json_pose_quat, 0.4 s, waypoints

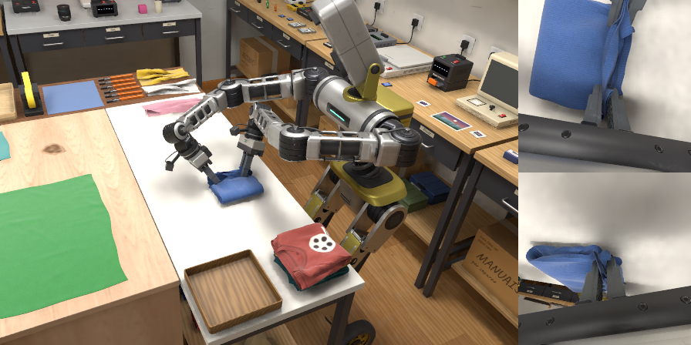R 460 -137 881, -50 29 -82, -1 -95 -32, 7. L 357 -137 881, 40 28 -87, -1 -95 -31, 9. Base. Camera 905 961 1767, -39 -71 -58, -89 45 5
{"right": {"position": [0.460, -0.137, 0.881], "rotation": [0.160, -0.952, -0.036, 0.258], "gripper": 0.007}, "left": {"position": [0.357, -0.137, 0.881], "rotation": [0.151, -0.968, 0.036, -0.200], "gripper": 0.009}, "base": [0.000, 0.000, 0.000]}

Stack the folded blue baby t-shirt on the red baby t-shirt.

{"right": {"position": [0.460, -0.136, 0.883], "rotation": [0.153, -0.954, -0.030, 0.258], "gripper": 0.004}, "left": {"position": [0.358, -0.135, 0.883], "rotation": [0.145, -0.969, 0.040, -0.197], "gripper": 0.004}}
